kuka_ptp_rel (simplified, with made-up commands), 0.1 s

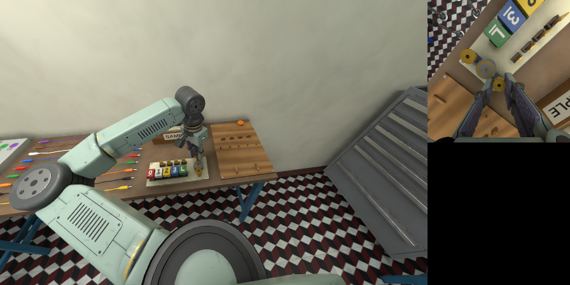R joints -64 92 76 125 80 101 163, 611 15 50, 0 0 -100, 70 71 0, 23. Torso joints 595. Base. Head -7 47. Camera 235 -10 516, 68 -8 -73, -12 -99 0

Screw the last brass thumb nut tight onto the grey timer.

PTP_REL {A1 0.11, A2 0.18, A3 0.09, A4 -0.05, A5 0.04, A6 -0.01, A7 -0.91}
GRIP(38.2)
